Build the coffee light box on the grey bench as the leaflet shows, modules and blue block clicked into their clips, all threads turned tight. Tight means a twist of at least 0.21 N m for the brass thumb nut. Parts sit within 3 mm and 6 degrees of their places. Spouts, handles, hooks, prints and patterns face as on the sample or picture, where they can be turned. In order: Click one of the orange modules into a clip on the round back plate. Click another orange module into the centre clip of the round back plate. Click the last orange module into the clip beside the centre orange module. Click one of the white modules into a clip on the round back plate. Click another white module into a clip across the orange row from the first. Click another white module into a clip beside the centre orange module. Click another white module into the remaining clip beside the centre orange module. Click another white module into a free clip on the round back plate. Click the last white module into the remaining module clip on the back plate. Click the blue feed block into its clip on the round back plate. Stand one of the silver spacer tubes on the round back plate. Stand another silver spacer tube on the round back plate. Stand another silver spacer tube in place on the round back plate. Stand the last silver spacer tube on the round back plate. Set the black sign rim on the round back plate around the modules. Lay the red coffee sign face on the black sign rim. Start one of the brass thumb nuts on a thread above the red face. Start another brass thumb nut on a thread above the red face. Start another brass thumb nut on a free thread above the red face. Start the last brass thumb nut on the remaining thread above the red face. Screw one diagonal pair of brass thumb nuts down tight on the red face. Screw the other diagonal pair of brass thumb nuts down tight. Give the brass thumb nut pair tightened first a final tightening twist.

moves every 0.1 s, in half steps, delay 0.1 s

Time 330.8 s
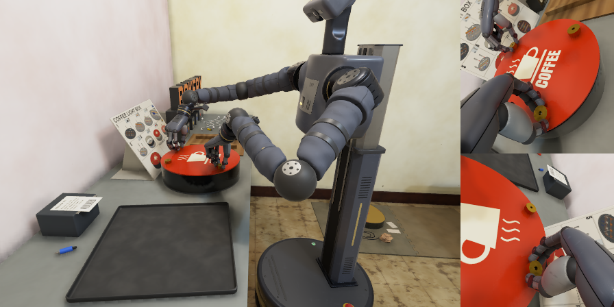C522 R445603517499600499441499419019t515529624i524561625m506564625r490541558l478540552e516554591 L492603470499600501561501421019t515470624i523435625m506437624r491459558l479459553e538572379

R498500503500588500500r500501499l500501499e516566480 L500500503500582500500r499499499
R496502505500594500500i499493498 L502500504500586500500
R496502505500600500500r500501499 L503500502500594500500
R496500505502604501500 L503500502501600498500t501484495r500498499
R498500506503604500500t501514496i499494498m500492497r500501499 L503500502501600498500t501487496i500506499m500505498r500499499
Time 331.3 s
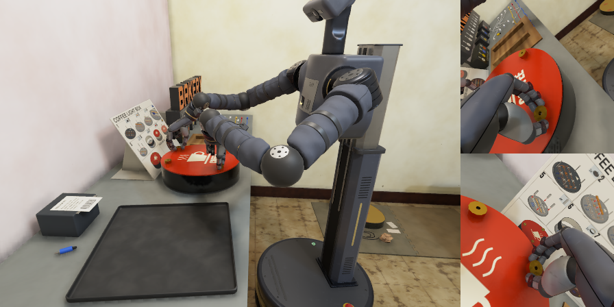C522 R445603517499600499400499494019t516529624i524561625m506564625r490542556l478542551e518567586 L492603470500600501482501402019t515470624i523435625m506437625r490458556l478458551e531564381

R499500504500574500500t500506499i499498499m500497499r500501500 L505498504500572500500t501494498i500502499m500502499
R501500506500532500500t499500500i500501500m500501500r500499500 L506498502500530500500t500501500i500499500m500499500r500501501
R502500504503474500500t500499500i500503500m500503500 L504500501498474499500t500501500i500498500m500498500
R502502501503420500500t499498499i500503500m500504500 L503500500497426500500t500502500i500497500m500497500
R503502502500396500500t499498499i500504500m500504500 L501500498499404502500i500498500e548502436
